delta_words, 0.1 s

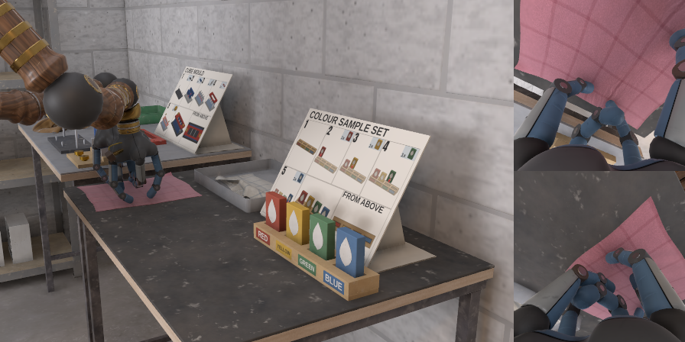R -326 466 1505, 9 99 4, -46 0 89, 0, tips 0 24 144, 30 0 179, 0 -23 100, -27 0 179. L -414 466 1673, 9 99 5, 21 3 -98, 94, tips 0 139 161, 27 0 179, 0 26 113, -30 1 179. Base. Camera 487, 0 26 97, 100 1 0

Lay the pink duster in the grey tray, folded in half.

R right 22 down 4 away 11 tipright 1t500507489i496500500m500500507r500500500 L right 21 down 4 away 11 tipright 1 open 1t500499501i500500500m500500501r502499500
